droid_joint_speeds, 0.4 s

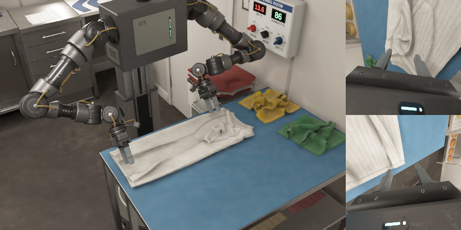R joints 27 64 -87 133 25 -70 -21, 383 -327 917, 61 -5 -79, 79 -5 61, 60. L joints 40 42 -98 140 -36 -97 39, 319 193 922, 62 -4 -79, -78 6 -62, 60. Torso joints 872. Base. Camera 1455 -796 1959, -68 45 -58, 57 82 -4

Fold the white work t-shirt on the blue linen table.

[-0.05, 0.00, 0.02, 0.01, 0.10, 0.01, -0.10, 0.45, -0.01, -0.01, -0.01, 0.01, 0.00, -0.03, 0.01, 0.45, 0.000, -0.017, 0.000, -0.090]
